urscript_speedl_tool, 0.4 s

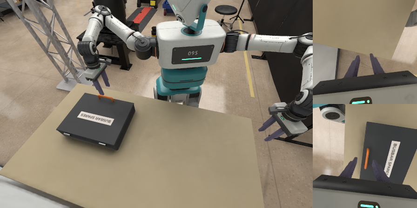R -320 595 577, 0 100 0, -28 0 -96, 60. L 507 628 292, 0 100 0, -11 0 99, 40. Base. Camera 780, -2 79 61, 100 2 0

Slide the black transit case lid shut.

speedl(in_tool([0.088, -0.043, -0.083, -0.01, 0.00, 0.00]), a=5) # right
rq_move(119) # right
speedl(in_tool([0.000, 0.000, 0.000, 0.00, 0.00, 0.00]), a=5) # left
rq_move(175) # left
set_base([0.000, 0.000, 0.000])
